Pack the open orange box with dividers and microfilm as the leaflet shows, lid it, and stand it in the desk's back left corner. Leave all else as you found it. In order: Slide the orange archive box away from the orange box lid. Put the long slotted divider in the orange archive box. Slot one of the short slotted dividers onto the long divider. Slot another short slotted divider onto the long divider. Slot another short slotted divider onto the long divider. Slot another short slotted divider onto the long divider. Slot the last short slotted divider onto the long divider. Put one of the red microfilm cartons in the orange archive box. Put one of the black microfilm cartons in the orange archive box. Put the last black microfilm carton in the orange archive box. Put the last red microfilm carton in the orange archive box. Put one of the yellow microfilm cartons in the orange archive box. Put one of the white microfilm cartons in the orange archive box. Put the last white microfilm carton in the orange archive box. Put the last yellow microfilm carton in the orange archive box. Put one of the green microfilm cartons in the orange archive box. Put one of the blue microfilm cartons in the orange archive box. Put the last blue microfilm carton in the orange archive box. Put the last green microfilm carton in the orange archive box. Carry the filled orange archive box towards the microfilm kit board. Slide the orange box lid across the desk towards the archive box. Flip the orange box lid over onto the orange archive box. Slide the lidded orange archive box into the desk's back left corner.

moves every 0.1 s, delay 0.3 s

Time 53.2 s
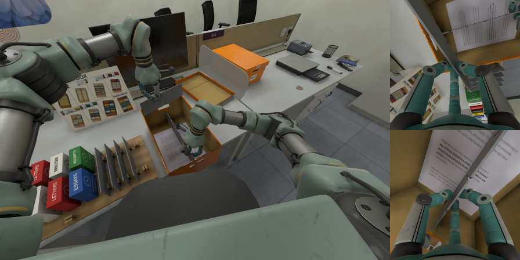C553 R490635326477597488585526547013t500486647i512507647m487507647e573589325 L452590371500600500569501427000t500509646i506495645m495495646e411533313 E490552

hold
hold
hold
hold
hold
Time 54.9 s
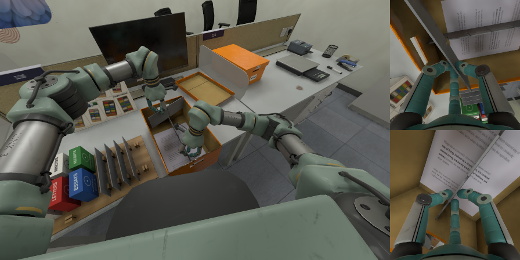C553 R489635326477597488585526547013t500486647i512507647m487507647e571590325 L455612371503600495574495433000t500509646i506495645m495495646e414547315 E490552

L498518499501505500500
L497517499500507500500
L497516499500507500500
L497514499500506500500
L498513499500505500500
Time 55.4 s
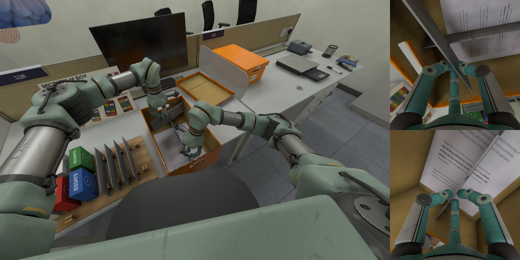C553 R489635326477597488585526547013t500486647i512507647m487507647e571590325 L455621371502600495573495432000t500509646i506495645m495495646e414553315 E490552

L498512499500504500500
L499508499500503500500
hold
hold
hold
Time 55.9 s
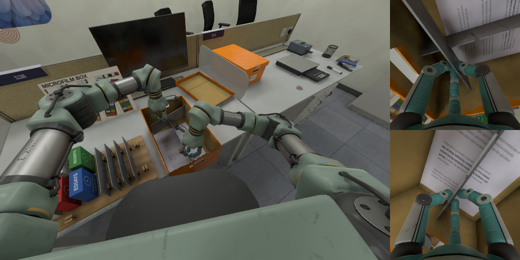C553 R489635326477597488585526547013t500486647i512507647m487507647e571590325 L454626371502600495568495427000t500509646i506495645m495495646e415557315 E490552

hold
R501499499 L499502500500507500500
R501499500 L497506502500513500500
R502499500 L496510503500518500500
R502499500 L496512503501518500500
R502499500 L497513502501513500500
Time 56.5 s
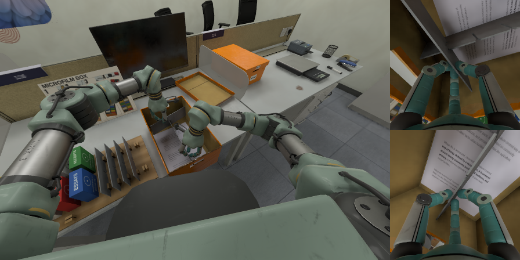C553 R489635326477597488585526547013t500485647i512507647m487507647e571590325 L454628371502600495565495424000t500509646i506495645m494496646e415557315 E490552

R502499500 L498514501
L499514500
L500510499
hold
hold
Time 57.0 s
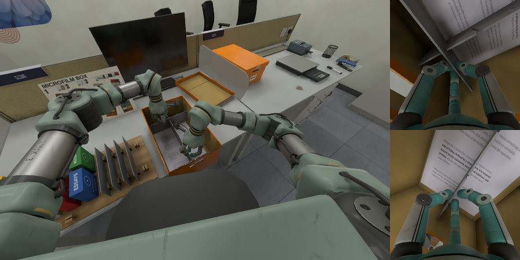C553 R490635326477597488585526547013t500485647i512507647m487507647e572590325 L452633373501600495550495414000t500509646i505495645m494496646e417559315 E490552

hold
hold
Rt500496500i504502500m497502500 Lt500488493i487509491m514509490
Rt500493500i507504500m493504500 Lt500496498i495503497m505503497
Rt500493500 Lt500501500i501500500m499500500
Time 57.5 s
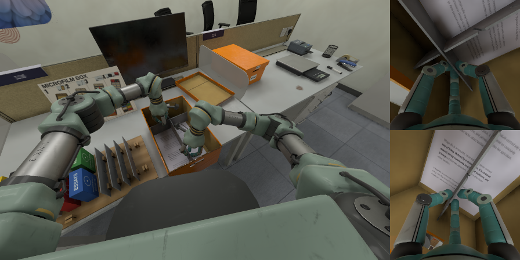C553 R490635326477597488585526547013t500485647i512507647m487507647e572590325 L452635373501600495550495413000t500509646i505495645m494496646e418561315 E490552

Lt500502500i502499500m498499500
Rm498501500 Lt500503500i503499500m497499500
Lt500503500i504498500m497498500
Lt500506499i507497500m494497500
Lt500504500i506498501
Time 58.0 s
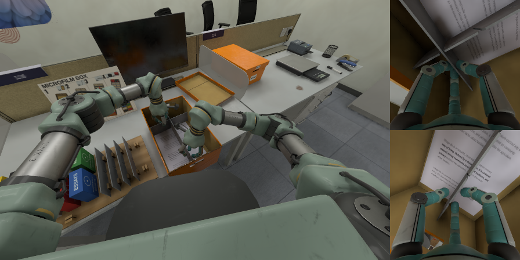C553 R490635326477597488585526547028t500478647i519511647m481511647e572590325 L452635373501600495550495413004t500512647i507494646m492494646e418561315 E490552

hold
Lm497499500
hold
hold
R500497500 L500497499
R502490500 L500489499
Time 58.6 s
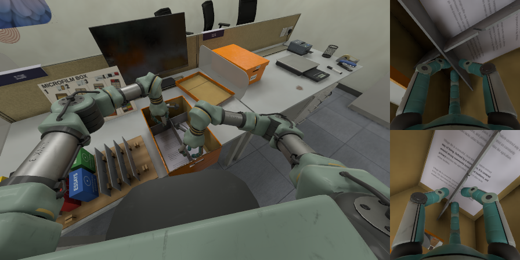C553 R490635326477597488585526547028t500478647i519511647m481511647e572590325 L452635373501600495550495413017t500517647i514492646m486491646e418561315 E490552

R504481502 L500478500
R506473502 L499466499
R508467503 L499457499501500500500
R510459504 L499446498502500500500
R512449505 L499438496503499500500e489466499
R518440506 L497436491504497500500e484465496
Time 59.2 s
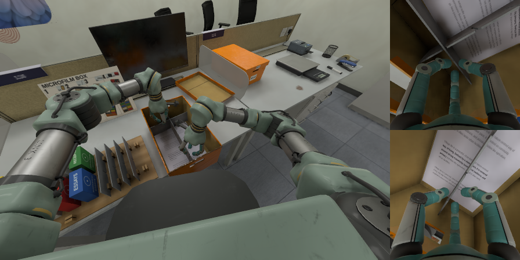C553 R491630327477597488585526547028t500478647i519511647m481511647e573587326 L452629373501600495550495413018t500517647i514492646m485491646e417558315 E490552

R526437505500501500500 L494442484503493500500e478469491
R540447503499507498500 L489458475502487500500e472480489
R553461500499515497500e542476490 L486476468501481500500
R564475497498521495500e554485480 L483490463500476500500
R571485495498524495500e561492471 L482498460500474500500
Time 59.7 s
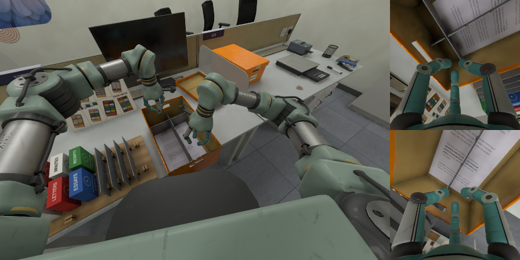C553 R498610329477597488585526546028t500478647i519511647m481511647e577575330 L451607371501600499553499415018t500517647i514492646m485491646e411545314 E490552

R575491494498524494500 L481501458500473500500
R576493494499525494500 L481501457499473500500
R577494493499525494500 L481502457499473500500
R577494493499525494500 L481502457499473500500
R577493493498525495500 L480503457500473500500
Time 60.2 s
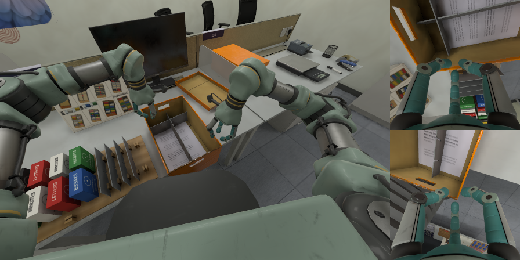C553 R523602329480598492595522521028t500478647i519511647m481511647e597569322 L445604357501600500576500436018t500517647i514492646m485491646e396544307 E490552

R576493494498525494500 L480502457500473500500
R576493494498525494500 L480503457500473500500
R576493494499524494500 L480502457499473500500
R576494493499524494500 L480503457499473500500
R576493493499525494500 L480503457499473500500
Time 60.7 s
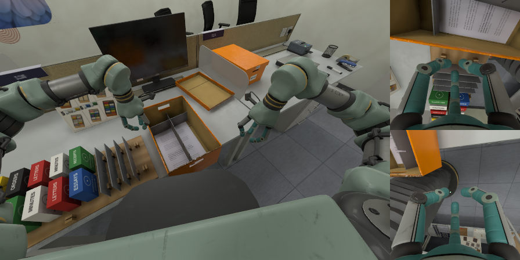C553 R552600327484599496598515488028t500478647i519511647m481511647e620562303 L437605341501600500594500466018t500517647i514492646m485491646e383548298 E490552

R576493493499525494500 L481503458499473500500
R576493494499525494500 L481504459500473500500
R576493494499525495500 L483507462500473500500
R576494494499525495500 L484512466500473500500
R573494494499524495500 L487519473499473500500
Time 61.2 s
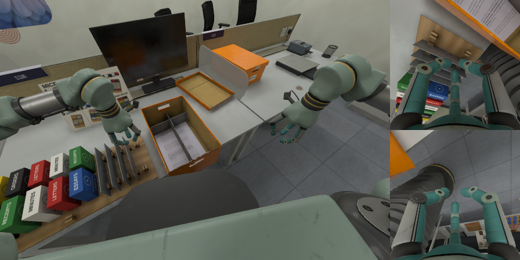C552 R582598326491600498590508457028t500478647i519511647m481511647e635551279 L430607326501600500600499502018t500517647i514492646m485491646e372551287 E490552

R568494494499522495500 L490525480499474500500
R557494495499518495500 L494529487500476500500
R545495496499514496500 L497529492500479500500
R528497497499509497500 L498522496500485500500
R515498498500505498500
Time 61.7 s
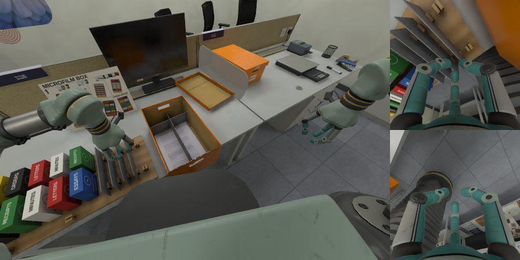C552 R610596324496600499572502431028t500478647i519511647m481511647e640540261 L425613315501600500593500536018t500517647i514492646m485491646e366557278 E490552

R505498498
hold
hold
hold
hold
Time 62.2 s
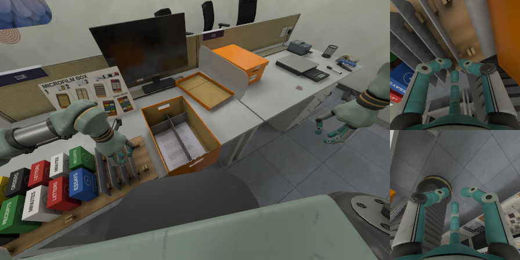C552 R620596324499600498564499423028t500478647i519511647m481511647e640537257 L424620314501600500586500551018t500517647i514492646m485491646e365563275 E490552

hold
hold
R498498499
hold
L499499500
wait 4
L499509499
L499518499
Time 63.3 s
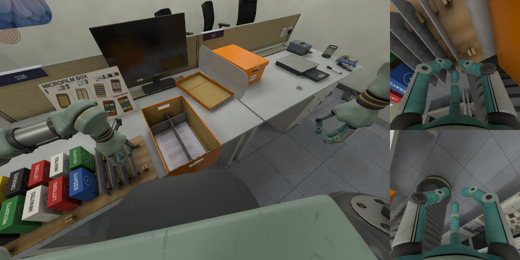C552 R619595324499600498564499423028t500478647i519511647m481511647e640537257 L424620314501600500586500551018t500517647i514492646m485491646e365563275 E490552

L499527499
L499529500
L499529500
L499526500
L499518499
hold
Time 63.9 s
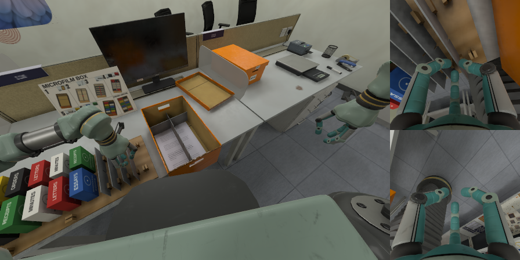C552 R619595324499600498564499423028t500478647i519511647m481511647e640537257 L424626314501600499586500551018t500517647i514492646m485491646e366566275 E490552

hold
hold
hold
Lt500495500i497502500m503502500
Li496503500m504502500
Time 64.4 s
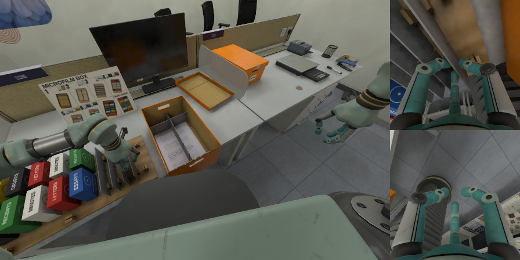C552 R619595324499600498564499423028t500478647i519511647m481511647e640537257 L424633314501600500586500551018t500517647i514492646m485491646e366570274 E490552

Lt500494500m504502500
Lt500494500i496503500m504503500
Lt500495500i495502500m504503500
Lt500500499i499500500m504503500
Li500500499m505503500
Lt500500499m505504499
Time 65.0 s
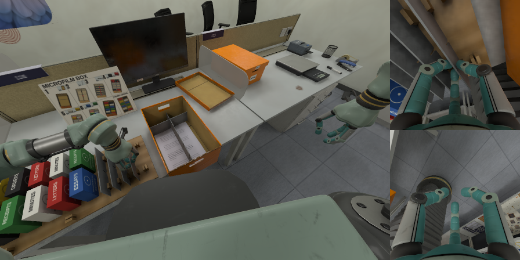C552 R619595324499600498564499423028t500478647i519511647m481511647e640537257 L424633314501600500586500551008t500511647i511494647m489493646e366570274 E490552

Lt500496499i496503498m504503498
Lt500489496i488507494m510506493
Lt500484491i482511488m517510487
Lt500483490i481512487m519512485
L500498499
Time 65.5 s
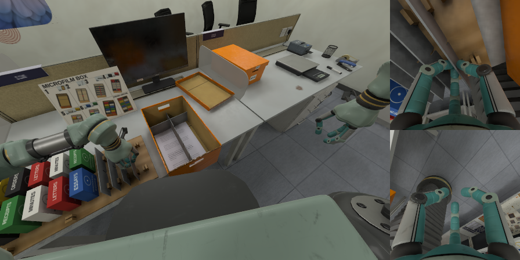C552 R619595324499600498564499423028t500478647i519511647m481511647e640537257 L424633314501600500586500551005t500512647i509494646m493495647e366570274 E490552

L499490499
L499479499
L499465499
L499454499
L500441499e498472507
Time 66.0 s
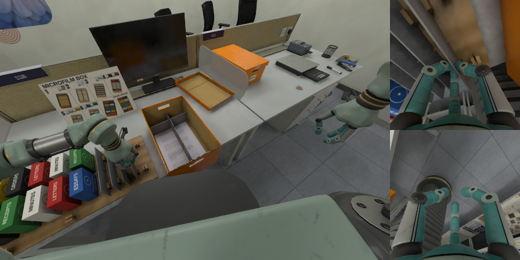C552 R619595324499600498564499423028t500478647i519511647m481511647e640537257 L424633314501600500586500551000t500509646i506496645m494496646e366570274 E490552

L499431499
L500424499
L501423499500499500500
L510431500500495500500
L520443501500490500500
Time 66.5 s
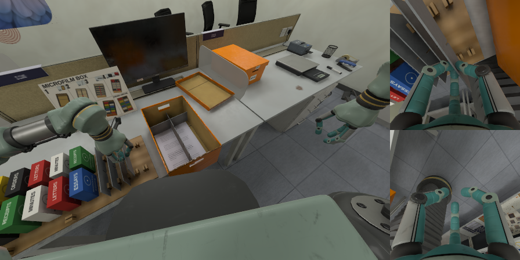C552 R619595324499600498564499423028t500478647i519511647m481511647e640537257 L424616314501600500586499551000t500509646i506496645m494496646e365561276 E490552

L534461503499484500500
R499499499 L544477505499479500500
L554490506499475500500
L560496507500473500500
L567499507500474500500e558513553
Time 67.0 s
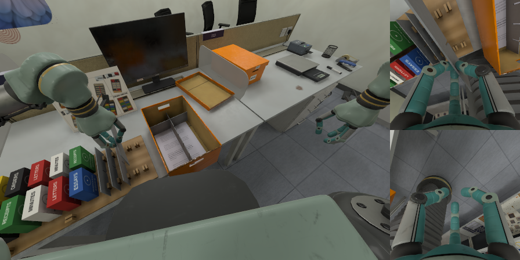C552 R619595324499600498564499423028t500478647i519511647m481511647e640537257 L429591315501600500582499558000t500509646i506496645m494496646e368547282 E490552

L571499508501475500500
L568500507500476500500
L561500506500475500500e556502536
L552500505500474499500
L546499505501474499500
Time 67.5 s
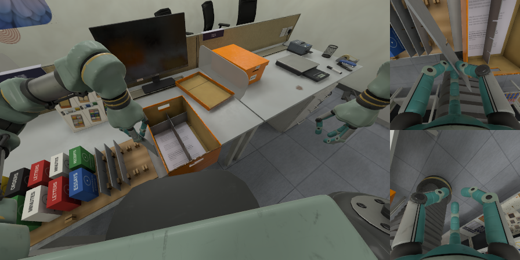C552 R619595324499600498564499423028t500478647i519511647m481511647e640537257 L451589318500600500558500581000t500509646i506496645m494496646e386549301 E490552

L544499505501473499500e541499519
L544500505500473500500
L546500505500473500500
L547500505500473500500e546497515
L549500505501473500500e547498513
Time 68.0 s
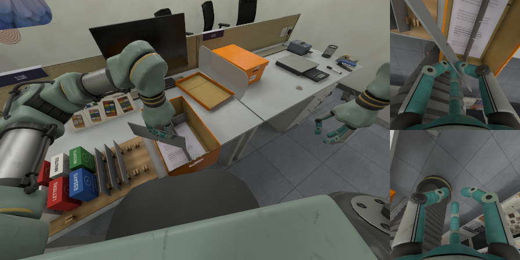C552 R619596323499600498564499424028t500478647i519511647m481511647e640537256 L472590321500600500528500596000t500509646i506496645m494496646e406551313 E490552

Re500505503 L549499505501473500500e549498512
L546499504501475499500e547498509
L539500504500479499500e539495507
L526499502500486499500e527495503
L514499501
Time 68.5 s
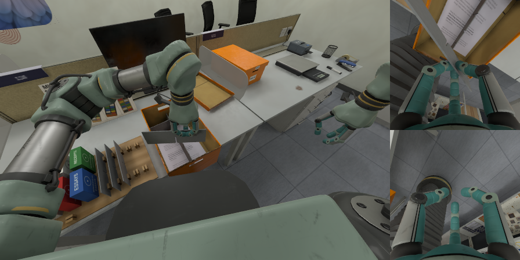C552 R619596323499600498564499423028t500478647i519511647m481511647e639537256 L491590323500600500493500600000t500509646i506496645m494496646e423550318 E490552

hold
hold
hold
hold
hold
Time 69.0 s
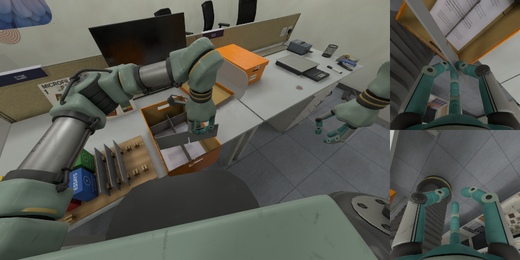C552 R619595323499600498564499423028t500478647i519511647m481511647e639537256 L501590325500600500474500596000t500509646i506496645m494496646e433548320 E490552

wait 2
L498508497503500501500
L498518496505501502500
L498531496
L498539497503500502500
L498542499501496501500
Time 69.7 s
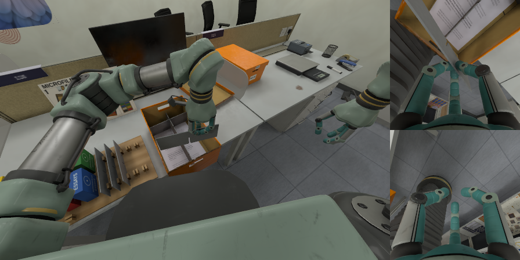C552 R619595323499600498564499423028t500478647i519511647m481511647e639538256 L501590325501600500474500596000t500509646i506496645m494496646e433548320 E490552

L498543500501493501500e498527497
L498541501501491500500e498525497
L498540501500491500500
L498537501
L499534500
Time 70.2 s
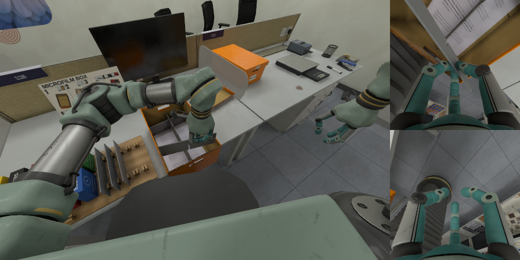C552 R619595323499600498564499423028t500478647i519511647m481511647e639537256 L501604324498600504472496596000t500509646i506496645m494496646e433557319 E490552

L499530500e499518496
L499527499e499512497
L499522499e500508498
L499517498
L499514499
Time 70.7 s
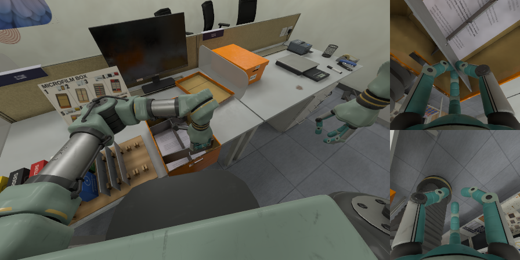C552 R619595323499600498564499423028t500478647i519511647m481511647e639537256 L501618325498600503464496593000t500509646i506496645m494496646e432566318 E490552

L500511499
L499508499
hold
hold
hold
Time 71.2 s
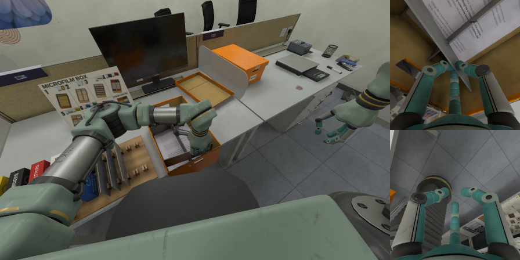C552 R619595323499600498564499423028t500478647i519511647m481511647e639537256 L500626325498600504464496593000t500509646i506496645m494496646e432569317 E490552

L497497498501500498500
L496492498502500497500
L495489498502501496500
L496489498502501496500
L497495499
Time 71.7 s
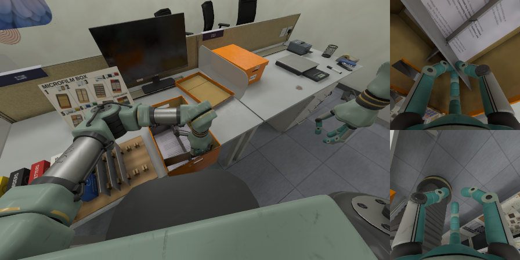C552 R619595324499600498564499423028t500478647i519511647m481511647e639538257 L501627325498600504464495593000t500509646i505496645m494496646e431570317 E490552

L499502498
L499507499
L499510499
hold
L499504499
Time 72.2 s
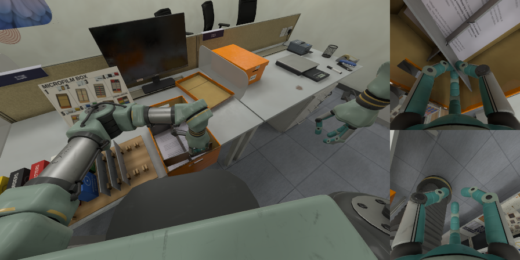C552 R619595323499600498564499423028t500478647i519511647m481511647e639537257 L500625325502600506465495593000t500509646i505496645m494496646e428570317 E490552

hold
hold
hold
L500503500500495500500e501501500
L499507502500490500500e502498501
